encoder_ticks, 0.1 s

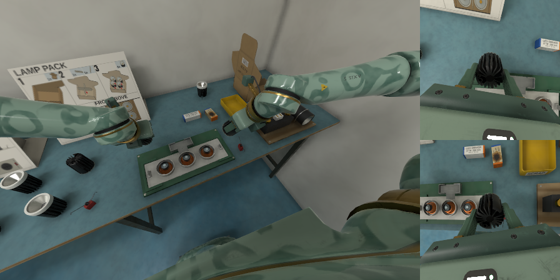R joints 116 64 -113 138 -142 76 45, 454 -217 149, 49 14 -86, 29 -96 0, 54. L joints 120 24 -125 114 -142 71 83, 543 102 110, 55 0 -84, -1 -100 0, 53. Torso joints 272. Base. Camera 164 -24 499, 58 -20 -79, -33 -94 0
3367,2774,764,3623,435,2908,2558,54,3408,2316,624,3342,437,2853,2989,53,272,0,0,2048

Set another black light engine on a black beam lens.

3367,2772,764,3622,434,2909,2559,41,3408,2316,624,3342,437,2853,2988,41,272,-26,36,2009
